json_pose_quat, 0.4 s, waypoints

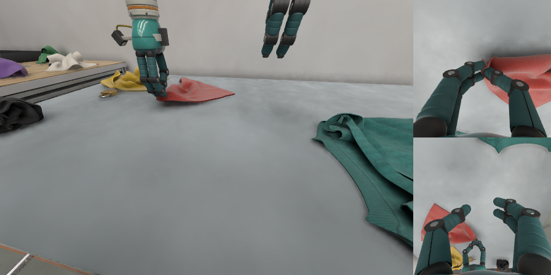R 492 -17 309, -1 1 -100, -100 -7 1, 40, tips 0 -29 145, 12 28 146, -12 28 146. L 517 235 204, 0 -1 -100, 100 7 0, 0, tips 0 12 144, 12 -2 146, -12 -2 145. Base. Head 14 35. Camera 185 22 317, 79 20 -58, 25 -97 0
{"right": {"position": [0.492, -0.017, 0.309], "rotation": [0.001, -0.731, 0.682, 0.005], "gripper": 0.040, "thumb": [0.000, -0.029, 0.145], "index": [0.012, 0.028, 0.146], "middle": [-0.012, 0.028, 0.146]}, "left": {"position": [0.517, 0.235, 0.204], "rotation": [0.004, 0.683, 0.731, -0.001], "gripper": 0.000, "thumb": [0.000, 0.012, 0.144], "index": [0.012, -0.002, 0.146], "middle": [-0.012, -0.002, 0.145]}, "base": [0.000, 0.000, 0.000], "head": [0.249, 0.619]}

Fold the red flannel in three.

{"right": {"position": [0.492, -0.018, 0.308]}, "left": {"position": [0.465, 0.228, 0.203], "rotation": [0.004, 0.684, 0.730, -0.003], "thumb": [0.000, -0.012, 0.131], "index": [0.012, 0.017, 0.134], "middle": [-0.012, 0.016, 0.135]}, "base": [0.000, 0.001, 0.001], "head": [0.251, 0.621]}
